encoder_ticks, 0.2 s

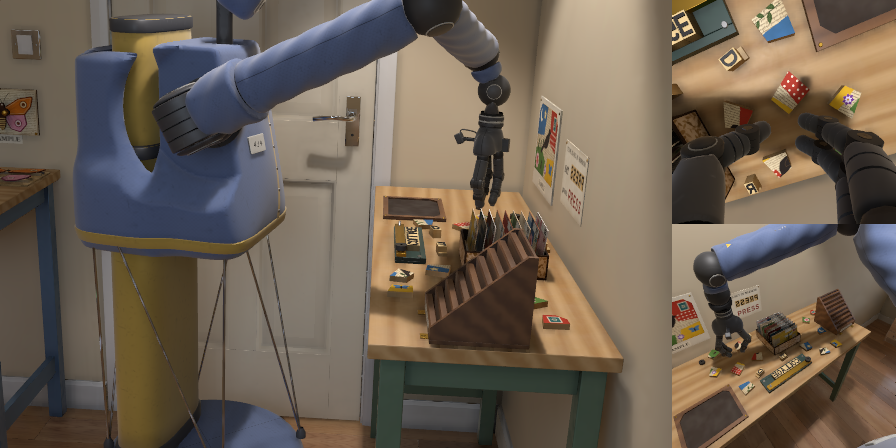R joints 119 6 -108 101 -70 26 107, 673 147 910, -1 -1 -100, 22 98 -1, 31, tips 0 -28 177, 15 26 178, -15 26 178. Torso joints 512. Base. Camera 824 -1874 1414, -24 93 -28, 97 26 3
3401,2115,817,3197,1247,2341,3270,31,0,-28,177,15,26,178,-15,26,178,512,0,0,2048

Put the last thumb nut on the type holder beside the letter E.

3391,2051,810,3102,1246,2356,3251,31,0,-27,177,15,26,178,-15,26,178,512,0,0,2048
